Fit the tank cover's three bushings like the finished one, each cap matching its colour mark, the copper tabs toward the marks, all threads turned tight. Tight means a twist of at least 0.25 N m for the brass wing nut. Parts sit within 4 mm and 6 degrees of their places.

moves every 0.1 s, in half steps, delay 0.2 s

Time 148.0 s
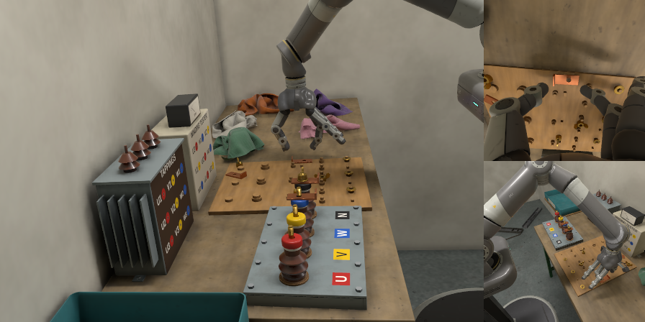C520 R531625608500600500599500489060t500458675i530624657m500541678r470624657e570501536

R501528501
R501518499
R500510500t500504500m500495499
R500506500t500505500
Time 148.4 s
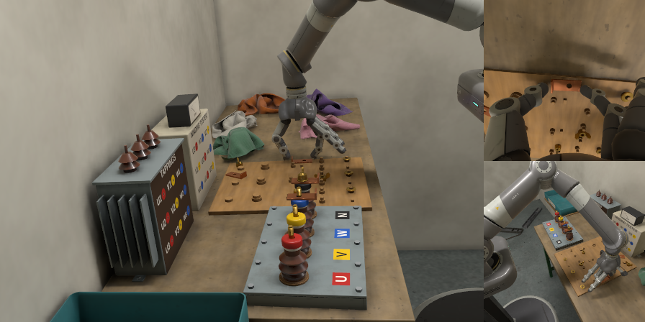C520 R531632608500600500599500489060t500458675i530625657m500541678r470624657e568505537

Rm500495500
Rt500504500m500495500
Rt500499500
R500502500t500500501m500499500
Rt500507499i500497503m500490498r500498502
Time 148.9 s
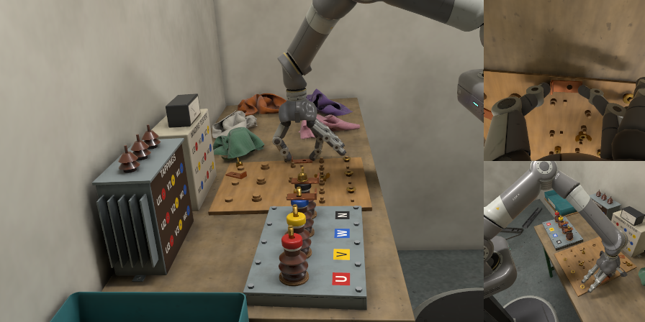C520 R531632608500600500599500489052t500461676i530625657m500536678r470624657e568505537

Rt500514497i500493506m500480495r500493506
Rt500519495m500472491
Rt500517495i500492506r500492506
Rt500517496i500492506m500471491r500492506
R500500500i500492506r500492506
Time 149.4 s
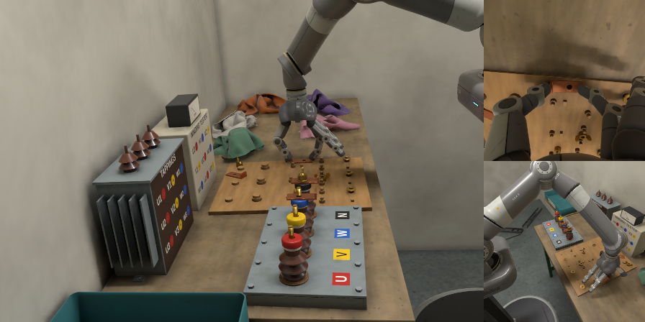C520 R531632608500600500599500489050t500463675i530619662m500536678r470618662e568506537

R500490500i500492505r500492505
R501476499500500500500i500492505r500492505
R499450490500494500500i500492505r500492505
R497430479500486500500i500492505r500492505
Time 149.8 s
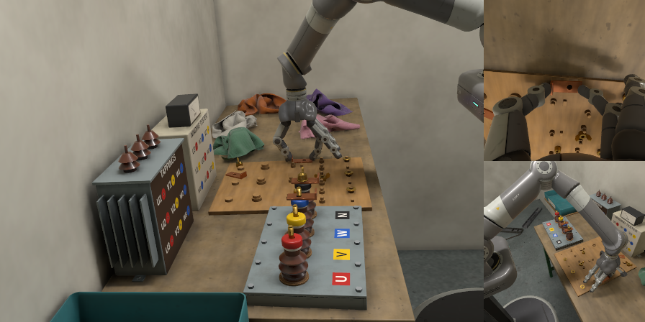C520 R531631608500600500599500489049t500464675i530609669m500536678r470609669e568504536

R496418460500476500500i500492504r500493504
R495416447500468500500
R493420436500460500500
R492424429500454497500i500496502
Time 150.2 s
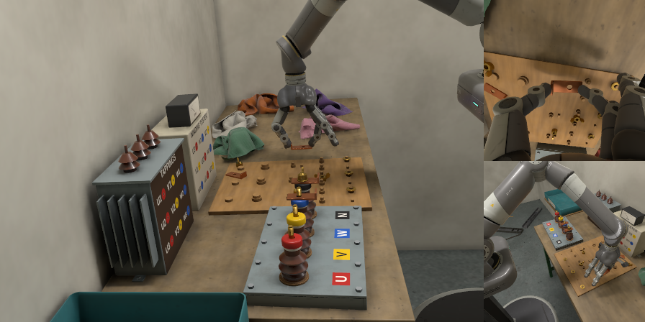C520 R530615602499600500600501503049t500464675i530600674m500537678r470600674e577491530

R492428423500452497500
R492434420499450499500
R492444415499446499500
R491458410500442500500
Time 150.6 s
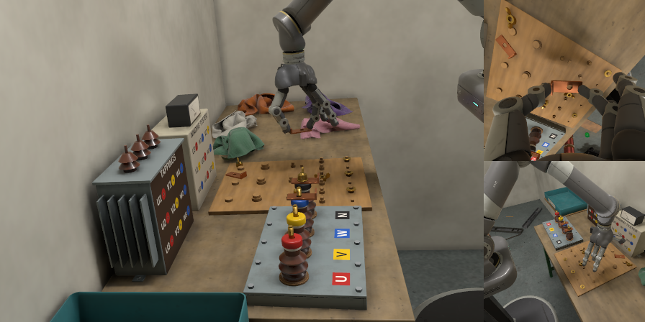C520 R529598586500600501593500538049t500464675i530595676m500537678r470599675e590478524

R488478405500440500500
R490492403499440499500
R488498405499440499500
R488498405499438501500
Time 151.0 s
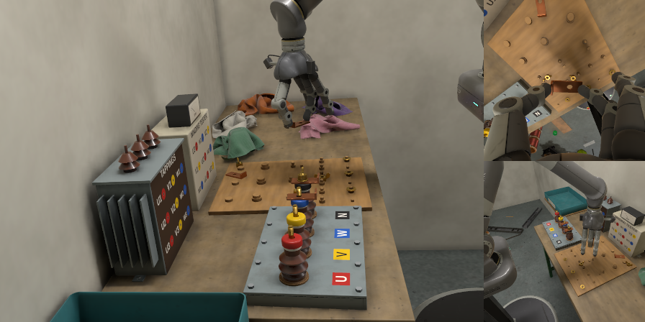C520 R527591565499600500567500575049t500464675i530595677m500537678r470599675e600471520

R490500403499440501500
R491500402500440500500
R490500403500440500500
R490500403499440501500
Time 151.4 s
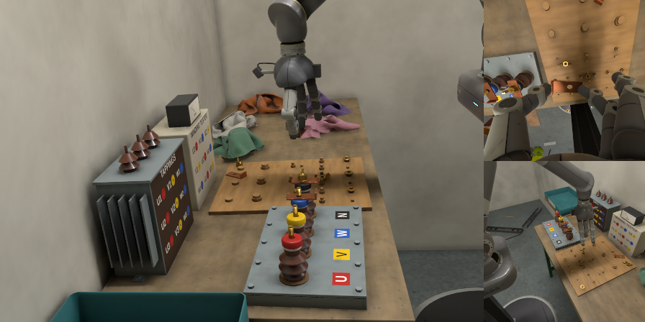C520 R525591544499600500525500597049t500464675i530595677m500537678r470599675e605469517

R490500406499440501500
R491500405500440500500
R490500403500440500500
R490500403499440501500
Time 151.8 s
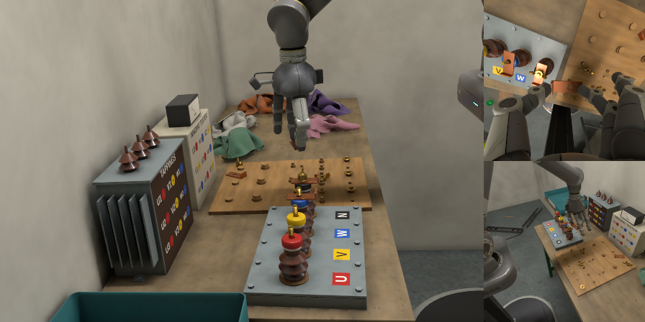C520 R522591522499600500477500597049t500464675i530595677m500537678r470599675e607469514

R491500405499440501500
R490498406500440500500e494516476
R488498405500438500500
R490502403500440500500
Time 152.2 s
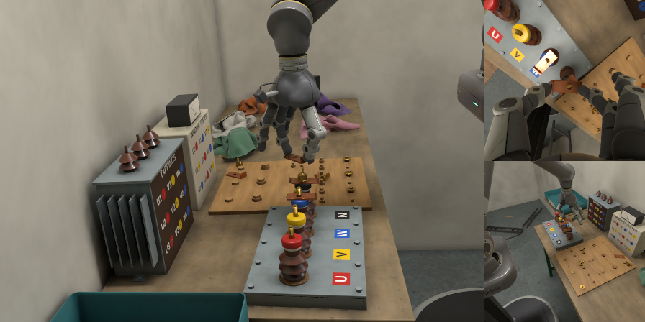C520 R520591501499600500435499576049t500464675i530595677m500537678r470599675e606472510

R491502410500444503500
R493504416499446501500
R493508430499456501500
R492518450500468500500
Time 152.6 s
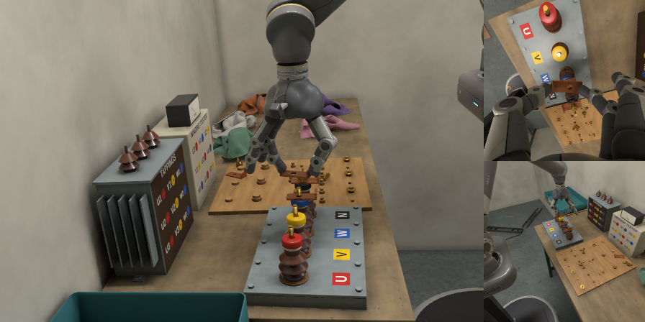C520 R518591479498600500408498539049t500464675i530595677m500537678r470599675e603477505

R497522470500482500500
R499522487499492501500
R502516496
R500508500
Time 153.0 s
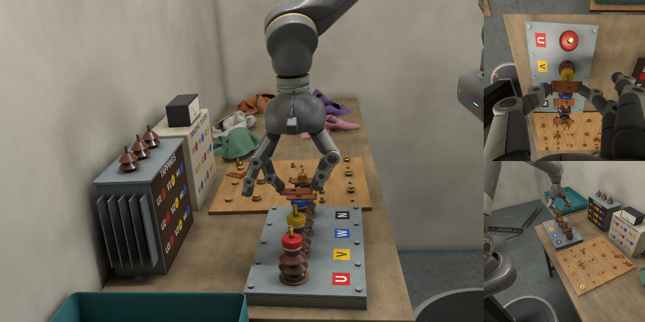C520 R517595470498600500402498518049t500464675i530595677m500537678r470599675e600481502

hold
R501500501500500500500
hold
hold
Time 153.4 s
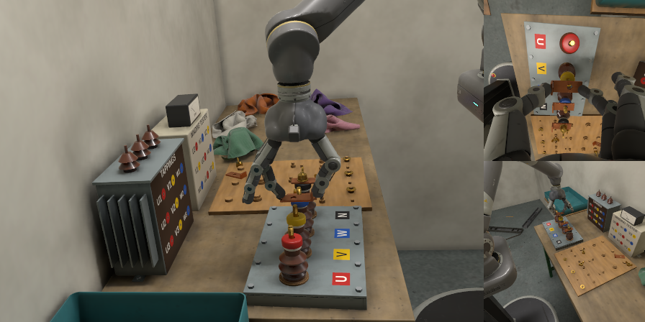C520 R517597469498600499402498518049t500464675i530595677m500537678r470599675e599481502

R500502500501500501500
R501506499
R501510499501500501500
R500514500
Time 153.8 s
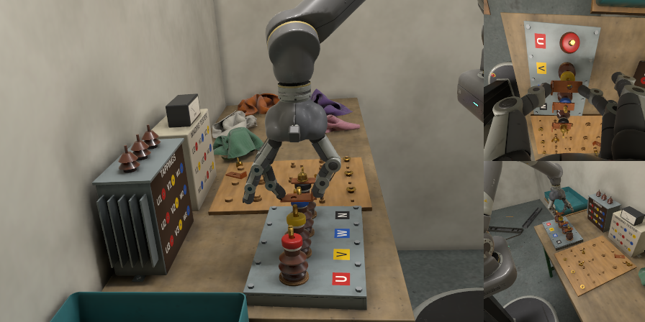C520 R517598469498600500402498518049t500464675i530595677m500537678r470599675e600481502

R499520501
R500526500
R501526501
R501524501
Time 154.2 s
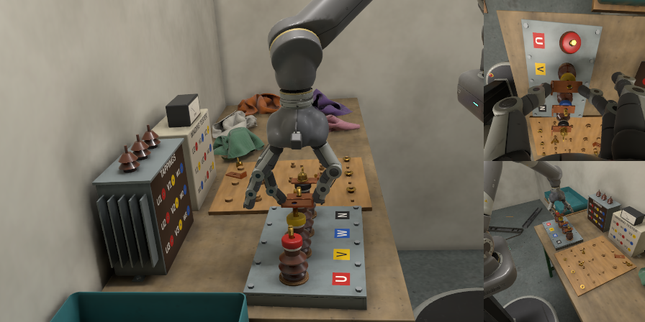C520 R517602469497600500402497517049t500464675i530595677m500537678r470599675e599483500

R500516500
R500510500
hold
hold
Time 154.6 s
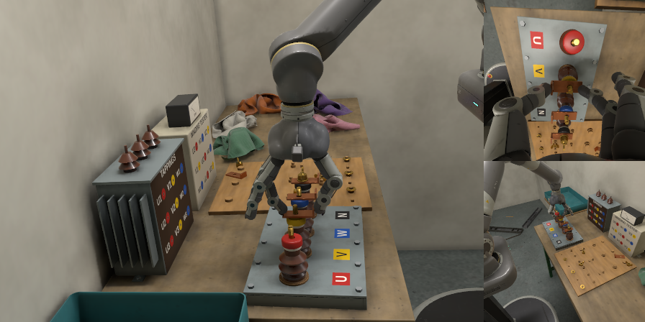C520 R517606469497600500402497518049t500464675i530595677m500537678r470599675e597485500

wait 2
Rt500507499m500484496
Rt500499500m500500499
R499498501t500498500m500502500
R499494501t500497500m500503500
R499486501t500496500m500504500
R500476503500498500500
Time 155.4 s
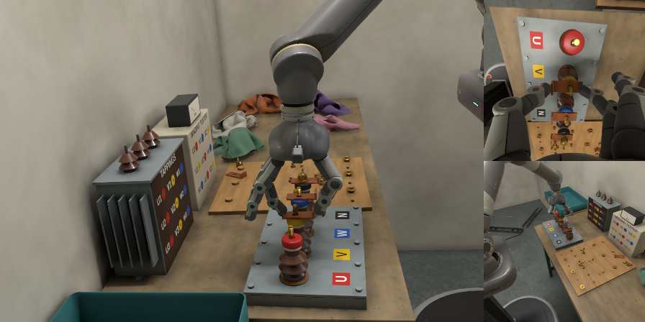C520 R517606469497600500402497518052t500462675i530595677m500538678r470599675e598485500

R498462510501494499500t500497500i500509496m500502500r500507496
R495454524501486499500t500500501i500530480m500499500r500526482
R487464545500474500500t500504500i500527483m500492499r500523484
R482482563500464500500t500501501i500520485m500497500r500518486
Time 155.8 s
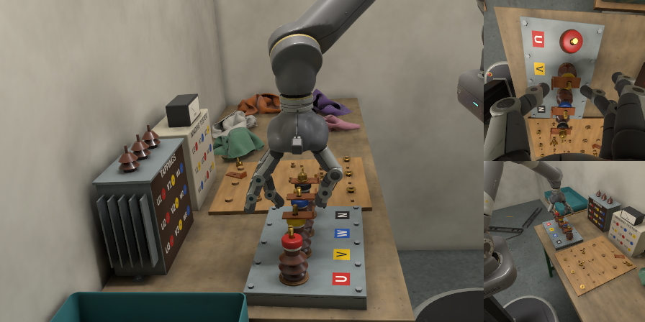C520 R517600471497600501401497514058t500459675i530599675m500541678r470602673e599481503

R478494580501456499500t500506499i500505496m500491498r500504496
R474498592501448499500t500499500i500503497m500502500r500503497
R475500599501444499500
R473500601501444499500m500504501
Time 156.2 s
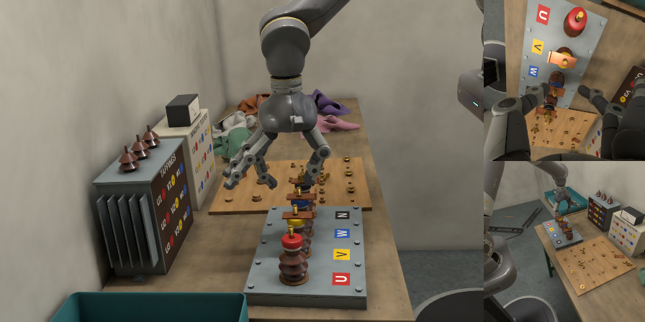C520 R512596486497600500401497483049t500462676i530623658m500534677r470623658e596478514

R472500599501442499500e478498553
R472500599501442499500
R472500599501444499500
R473500601501444499500
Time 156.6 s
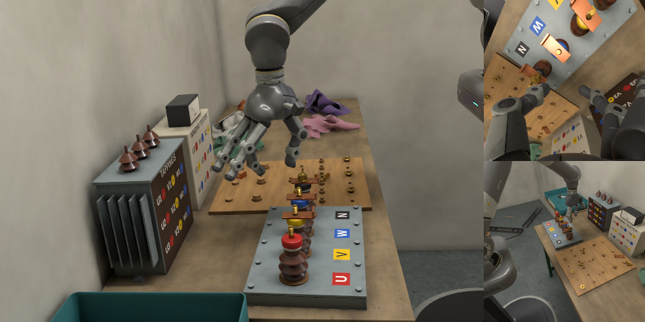C520 R506596508498600500418498442054t500461676i530624657m500538678r470624657e591477526

R473500601501444499500
R473500598501444499500
R473500598500442500500
R472502599500442500500
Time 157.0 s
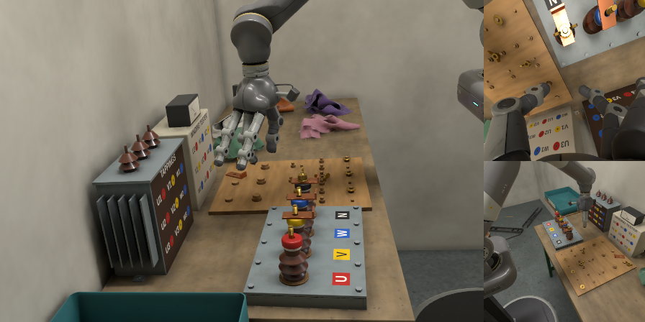C520 R500596531499600500451500413054t500460676i530624657m500538678r470624657e586478540

R472508599501444499500
R473514598501444499500
R475524597500444500500
R475532594500446500500
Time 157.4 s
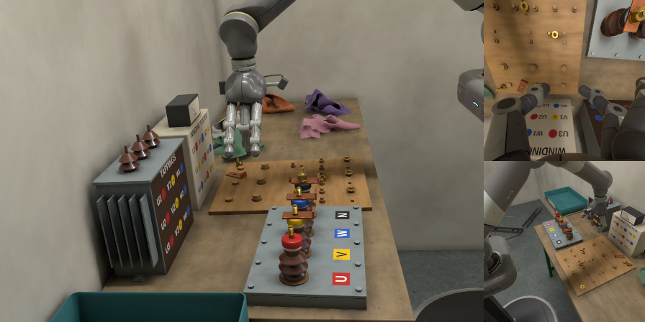C520 R494597553500600500494500400054t500460676i530624657m500538678r470624657e581483554

R474542592500448500500
R474546590500450500500
R478550585501452501500
R480550578501454501500
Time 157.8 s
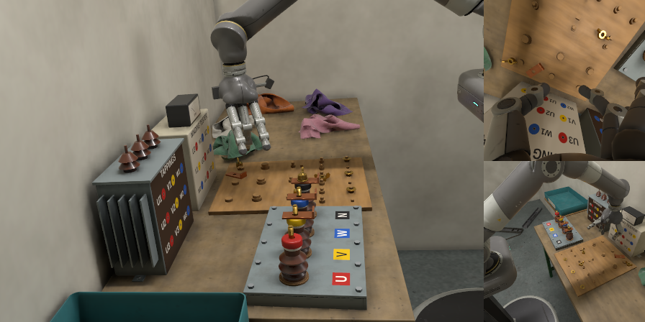C520 R488605574501600500535500406054t500460676i530624657m500538678r470624657e575494567

R482548563501462501500
R485544546500474500500
R493534525500486500500
R497524511500494503500
